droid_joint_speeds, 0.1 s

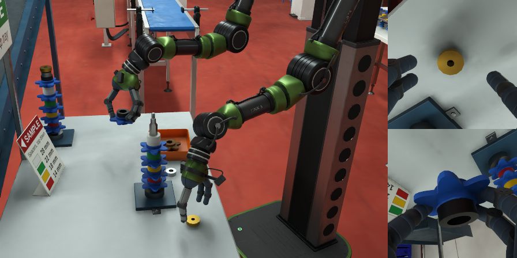R joints -7 17 81 -14 -55 -109, 691 -105 192, 33 46 -83, -69 71 12, 45, tips 0 -31 145, 12 35 147, -12 27 146. L joints 1 17 63 -25 -47 -139, 625 263 59, 0 0 -100, 87 50 0, 80, tips 0 49 145, 12 -48 147, -12 -48 147. Torso joints 740. Base. Camera 1108 1103 809, -44 -77 -46, -88 48 3

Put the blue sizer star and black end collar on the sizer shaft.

[-0.18, 0.13, 0.36, 0.13, -0.45, -0.23, 0.76, 0.000, 0.000, 0.000, 0.000, 0.000, 0.000, 0.000, 0.000, 0.000, 0.00, 0.00, 0.00, 0.00, 0.00, 0.00, 0.37, 0.000, 0.000, 0.000, 0.000, 0.000, 0.000, 0.000, 0.000, 0.000, 0.000, 0.000, 0.000, 0.00]
